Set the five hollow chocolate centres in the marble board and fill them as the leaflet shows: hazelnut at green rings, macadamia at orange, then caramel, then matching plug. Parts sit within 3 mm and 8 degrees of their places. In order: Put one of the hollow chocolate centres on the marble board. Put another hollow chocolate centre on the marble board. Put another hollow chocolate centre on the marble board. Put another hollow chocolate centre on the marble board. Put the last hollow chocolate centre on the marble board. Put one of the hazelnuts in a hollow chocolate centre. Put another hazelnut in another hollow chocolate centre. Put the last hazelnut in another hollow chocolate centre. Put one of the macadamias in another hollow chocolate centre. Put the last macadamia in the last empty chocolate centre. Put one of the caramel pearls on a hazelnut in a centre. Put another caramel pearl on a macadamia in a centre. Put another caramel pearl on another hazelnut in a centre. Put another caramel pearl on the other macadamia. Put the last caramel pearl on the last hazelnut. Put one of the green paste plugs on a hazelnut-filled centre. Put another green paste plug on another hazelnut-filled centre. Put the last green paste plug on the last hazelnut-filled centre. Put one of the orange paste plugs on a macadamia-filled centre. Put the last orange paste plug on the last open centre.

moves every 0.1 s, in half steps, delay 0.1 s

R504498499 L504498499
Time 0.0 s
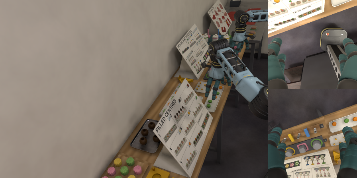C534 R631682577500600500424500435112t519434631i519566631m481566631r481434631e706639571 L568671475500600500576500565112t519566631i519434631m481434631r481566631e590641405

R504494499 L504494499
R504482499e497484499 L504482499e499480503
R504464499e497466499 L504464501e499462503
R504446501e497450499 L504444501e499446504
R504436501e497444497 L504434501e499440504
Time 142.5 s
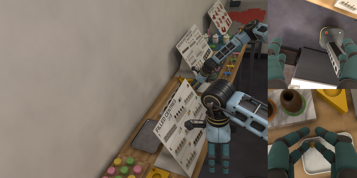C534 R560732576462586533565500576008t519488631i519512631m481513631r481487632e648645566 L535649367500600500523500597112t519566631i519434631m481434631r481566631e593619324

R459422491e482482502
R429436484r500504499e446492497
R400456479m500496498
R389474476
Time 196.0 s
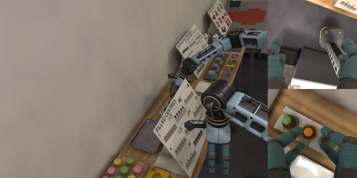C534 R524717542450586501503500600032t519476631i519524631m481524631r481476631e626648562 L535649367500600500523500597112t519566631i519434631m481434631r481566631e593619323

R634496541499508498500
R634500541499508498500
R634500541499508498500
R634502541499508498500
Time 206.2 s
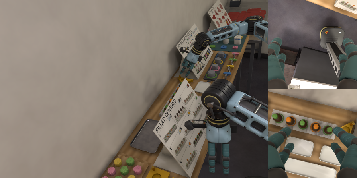C534 R543687559451586514527500596079t519452631i519547631m481548631r481452631e645639567 L535649367500600500523500597112t519566631i519434631m481434631r481566631e593619324

hold
hold
hold
hold
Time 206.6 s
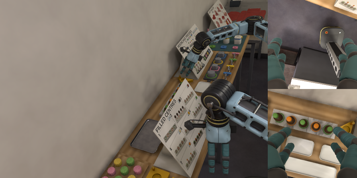C534 R543687559452587513527500596079t519452631i519547631m481548631r481452631e645639567 L535649367500600500523500597112t519566631i519434631m481434631r481566631e593619324

hold
hold
hold
hold
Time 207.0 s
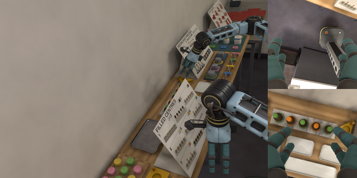C534 R543687559452587513527500596079t519452631i519547631m481548631r481452631e645639567 L535649367500600500523500597112t519566631i519434631m481434631r481566631e593619324

hold
hold
hold
hold
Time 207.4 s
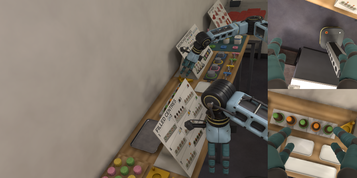C534 R543687559452587513527500596079t519452631i519547631m481548631r481452631e645639567 L535649367500600500523500597112t519566631i519434631m481434631r481566631e593619324

done
